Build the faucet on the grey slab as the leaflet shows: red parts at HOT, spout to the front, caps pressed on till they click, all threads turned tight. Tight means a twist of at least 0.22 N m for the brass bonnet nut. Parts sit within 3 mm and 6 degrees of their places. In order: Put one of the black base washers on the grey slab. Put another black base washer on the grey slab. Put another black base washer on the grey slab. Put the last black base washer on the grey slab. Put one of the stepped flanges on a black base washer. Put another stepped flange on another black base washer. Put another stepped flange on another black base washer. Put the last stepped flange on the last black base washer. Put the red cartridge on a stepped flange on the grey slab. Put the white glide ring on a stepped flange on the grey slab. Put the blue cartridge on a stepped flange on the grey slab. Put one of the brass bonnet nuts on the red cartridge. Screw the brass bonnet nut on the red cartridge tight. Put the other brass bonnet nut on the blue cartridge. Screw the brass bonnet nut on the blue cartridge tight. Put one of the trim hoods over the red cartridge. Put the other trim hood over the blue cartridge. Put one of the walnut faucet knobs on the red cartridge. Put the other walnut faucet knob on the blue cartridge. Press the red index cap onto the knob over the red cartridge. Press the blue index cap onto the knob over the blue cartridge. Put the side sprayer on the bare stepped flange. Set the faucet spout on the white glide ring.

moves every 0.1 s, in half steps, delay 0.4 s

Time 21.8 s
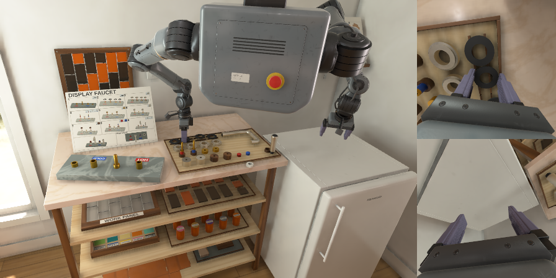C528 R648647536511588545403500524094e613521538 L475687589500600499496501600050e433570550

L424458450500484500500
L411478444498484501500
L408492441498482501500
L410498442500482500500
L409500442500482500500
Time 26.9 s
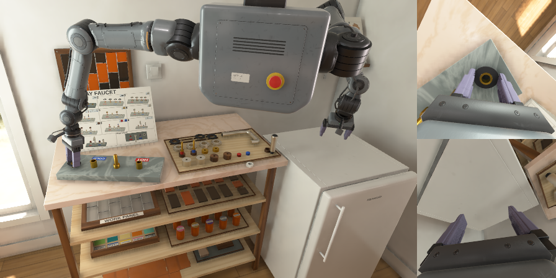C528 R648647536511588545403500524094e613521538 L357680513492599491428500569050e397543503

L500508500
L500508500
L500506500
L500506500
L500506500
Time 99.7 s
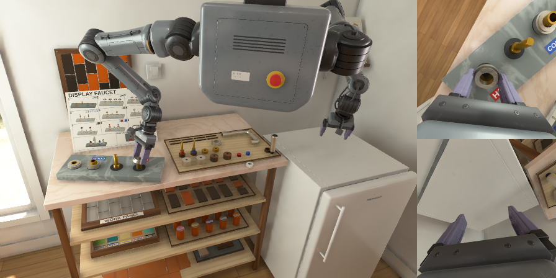C528 R648647536511589545403500524094e614521538 L430674514473594479437500577055e401553513

L499504496519500475500
L497504499519500476500
L497504499516500480500
L500506500512500485500
L500508500506500492500
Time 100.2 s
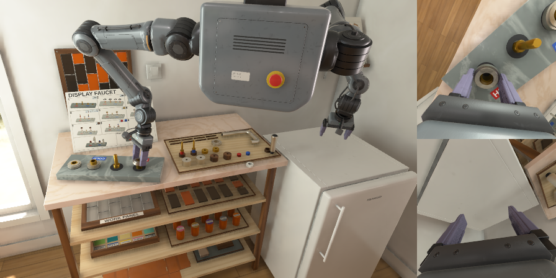C528 R648647536511588545403500524094e614521538 L429676513486598489437500577055e398546509

L500510500
L500510500500500500500
L500510500
L500510500
L500510500
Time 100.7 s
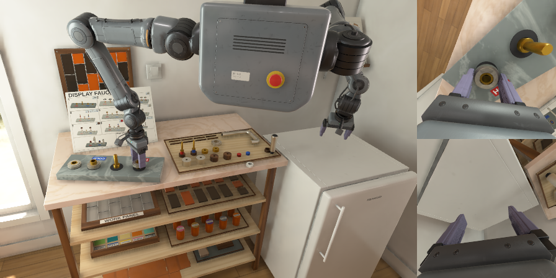C528 R648647536511589545403500524094e614521538 L429678513500600500437500577055e397539505

L500508500
L500506500
L500506500
L500506500
hold
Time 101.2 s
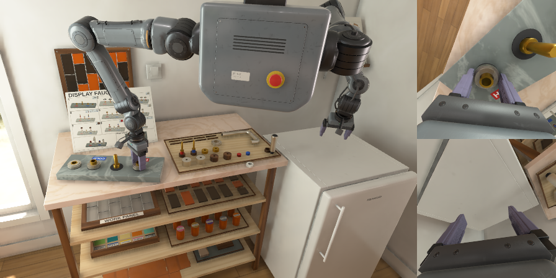C528 R648647536511588545403500524094e614521538 L429681513500600500437500577055e397541506

hold
L500500500
hold
hold
hold
L500500500500500500510
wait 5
L500492500
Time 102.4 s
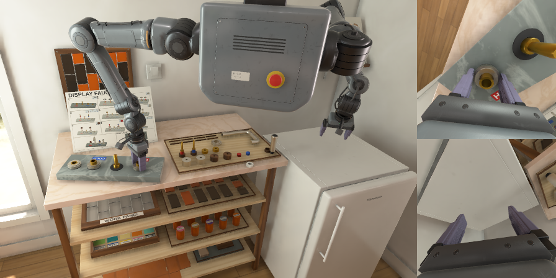C528 R648647536511589545403500524094e614521538 L429682513500600500437500577055e398542507

L500470500
L510454509500502500500
L536458530500506500500
L561474549500508500500
L578488560500508500500
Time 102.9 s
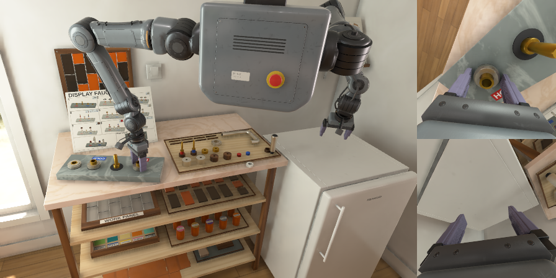C528 R648647536511588545403500524094e614521538 L429681513500600500437500577065e398542506

L581496563500510500500
L584500566500510500500
L584502566500508500500
L584500566500508500500
L584500566500510500500
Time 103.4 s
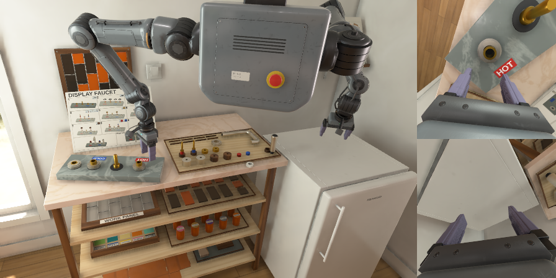C528 R648647536511588545403500524094e614521538 L441672523500600500441500581065e398541507

L584500566500510500500
L584500566500508500500e558562565
L584500566500508500500
L584500566500510500500
L583502565501510502500
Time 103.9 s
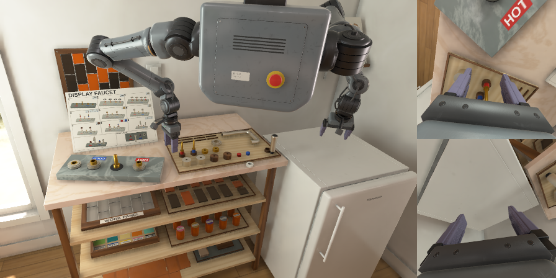C528 R648647536511588545403500524094e613521538 L465672541500600500449500586065e405561520

L583500565501508502500
L584500566500508500500
L584500566500510500500e585508562
L583502565500510500500e587496563
L579506564500508500500e586492555
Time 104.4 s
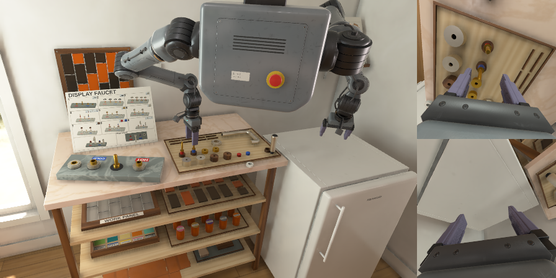C528 R648647536511588545403500524094e613521538 L488672560500600500457500590065e423576537

L567518553500508500500e580494542
L550528542502506499500
L526536521
L508534504
L499520498500500500500
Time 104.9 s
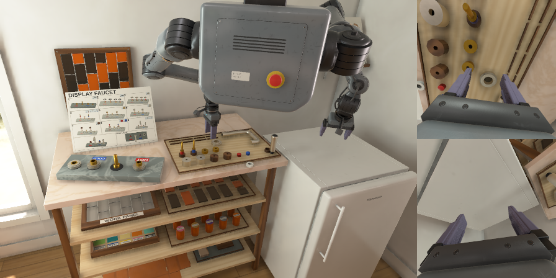C528 R648647536511588545403500524094e613521538 L509673576500600500464500593065e447579553

hold
hold
hold
L500516500
L501532502
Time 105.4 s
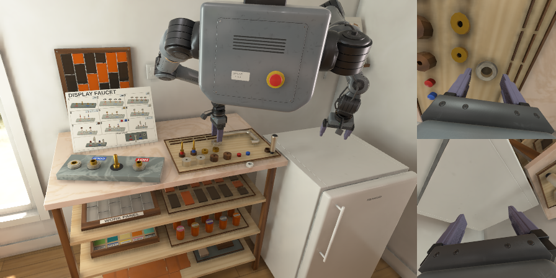C528 R648647535511589545403500524094e614521538 L518681583500600500467500594065e457581556

L502536499
L500530500500500500460
L500516500500500500460
L500506500500500500460
hold
